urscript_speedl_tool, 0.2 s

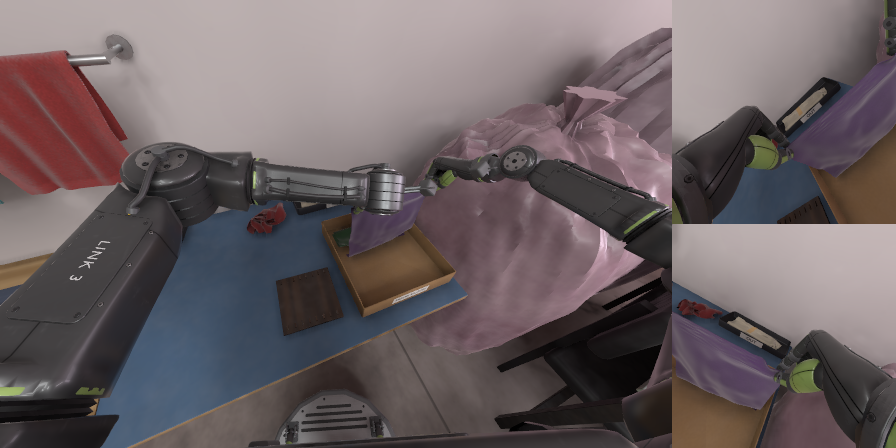R 258 395 519, -35 93 14, -41 -29 86, 0, tips 15 39 125, 17 54 126, 6 45 63, -10 43 56, -22 42 51. L 51 389 432, -9 97 23, 19 24 -95, 0, tips 15 -39 125, 17 -52 126, 6 -45 63, -10 -43 56, -22 -42 51. Base. Head -3 46. Camera 1424, 0 72 69, 100 0 0

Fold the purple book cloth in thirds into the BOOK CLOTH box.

speedl(in_tool([0.000, -0.061, 0.013, -0.01, -0.01, 0.04]), a=5) # right
rq_move(255) # right
set_thumb([0.000, 0.000, 0.000]) # right
set_index([0.000, 0.000, 0.000]) # right
set_middle([0.000, 0.000, 0.000]) # right
set_ring([0.000, 0.000, 0.000]) # right
set_little([0.000, 0.000, 0.000]) # right
speedl(in_tool([0.011, 0.058, 0.015, 0.00, 0.01, 0.04]), a=5) # left
rq_move(254) # left
set_thumb([0.000, 0.000, 0.000]) # left
set_index([0.000, 0.000, 0.000]) # left
set_middle([0.000, 0.000, 0.000]) # left
set_ring([0.000, 0.000, 0.000]) # left
set_little([0.000, 0.000, 0.000]) # left
set_base([0.000, 0.000, 0.00])
set_head([0.00, 0.00])
